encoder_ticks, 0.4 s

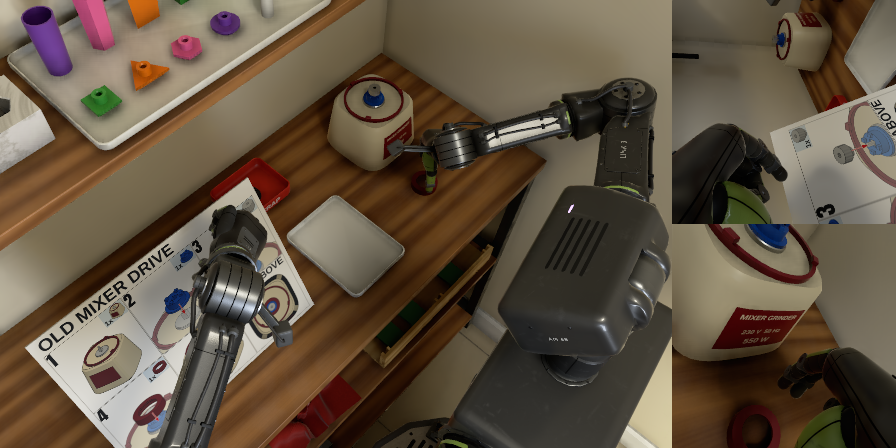R joints 80 76 -95 123 43 -89 107, 419 -397 59, 1 0 -100, 58 -81 1, 75, tips 15 2 124, 24 92 125, 7 92 125, -10 40 66, -22 40 59. L joints 92 48 -70 116 76 -60 -28, 513 93 294, 69 5 -72, -8 100 0, 30, tips 15 -15 124, 15 -78 126, 7 -43 74, -10 -40 66, -21 -39 60. Torso joints 434. Base. Camera 75 409 1144, 32 -45 -84, -80 -60 1
2957,2908,968,3446,2540,1040,3266,75,15,2,124,24,92,125,7,92,125,-10,40,66,-22,40,59,3095,2591,1257,3365,2908,1364,1733,30,15,-15,124,15,-78,126,7,-43,74,-10,-40,66,-21,-39,60,434,0,0,2048

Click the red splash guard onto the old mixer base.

2921,2898,954,3424,2507,1076,3282,75,15,1,124,24,92,125,7,92,125,-10,41,65,-21,39,59,3095,2591,1257,3365,2909,1364,1733,30,15,-15,124,15,-78,126,7,-43,74,-10,-41,66,-21,-39,59,434,0,0,2048
